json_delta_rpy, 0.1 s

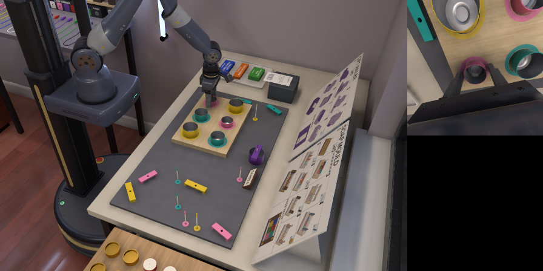R 464 215 48, 0 0 -100, 8 -100 0, 60. Base. Camera 915 -949 971, -29 69 -67, 92 38 0

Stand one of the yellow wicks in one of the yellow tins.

{"arm": {"position": {"x": 0.0, "y": 0.6, "z": 12.1}}}
